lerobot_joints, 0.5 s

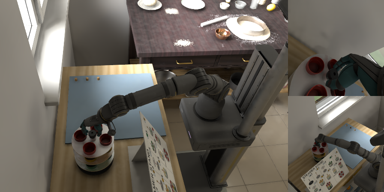R joints -40 45 -32 63 -1 47 39, 636 164 206, 0 -3 -100, 96 -29 1, 38, tips 13 14 105, 18 65 105, 4 65 106. Torso joints 562. Base. Camera 588 807 1095, -16 -68 -72, -99 15 8
{"j1.pos": -39.9, "j2.pos": 44.8, "j3.pos": -32.5, "j4.pos": 63.3, "j5.pos": -1.4, "j6.pos": 46.5, "j7.pos": 38.9, "grip.pos": 47, "thumb_x.pos": 12.8, "thumb_y.pos": 14.2, "thumb_z.pos": 104.5, "index_x.pos": 17.7, "index_y.pos": 64.8, "index_z.pos": 105.5, "middle_x.pos": 4.2, "middle_y.pos": 65.0, "middle_z.pos": 105.8, "t1.pos": 561.7, "forward.pos": 0.0, "left.pos": 0.0, "turn_left.pos": 0.0}

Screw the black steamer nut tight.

{"j1.pos": -35.0, "j2.pos": 48.0, "j3.pos": -29.5, "j4.pos": 56.9, "j5.pos": 1.0, "j6.pos": 47.8, "j7.pos": 34.8, "grip.pos": 52, "thumb_x.pos": 12.9, "thumb_y.pos": 12.5, "thumb_z.pos": 104.5, "index_x.pos": 17.7, "index_y.pos": 67.6, "index_z.pos": 105.5, "middle_x.pos": 3.2, "middle_y.pos": 66.6, "middle_z.pos": 105.8, "t1.pos": 561.6, "forward.pos": 0.1, "left.pos": -0.2, "turn_left.pos": 0.0}
